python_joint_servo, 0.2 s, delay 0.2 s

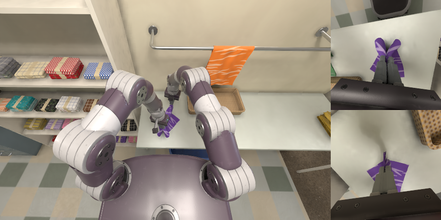R joints -16 62 8 69 0 38 -145, 556 -43 127, 4 1 -100, -31 -95 -2, 2. L joints -24 17 56 87 26 18 -20, 368 18 138, 1 -15 -99, 34 93 -14, 7. Torso joints 815. Base. Head 0 57. Camera 13 1 877, 54 0 -84, 0 -100 0
right.servo_j([-0.288, 1.089, 0.133, 1.209, -0.004, 0.667, -2.533])
right.gripper.move(0.002)
left.servo_j([-0.427, 0.298, 0.981, 1.513, 0.450, 0.307, -0.350])
left.gripper.move(0.007)
torso.move(0.815)
base.move(0.000, 0.000, 0.000)
head.move(0.002, 1.001)

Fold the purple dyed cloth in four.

right.servo_j([-0.293, 1.153, 0.124, 1.151, 0.017, 0.685, -2.569])
right.gripper.move(0.000)
left.servo_j([-0.410, 0.272, 1.023, 1.495, 0.524, 0.311, -0.415])
left.gripper.move(0.006)
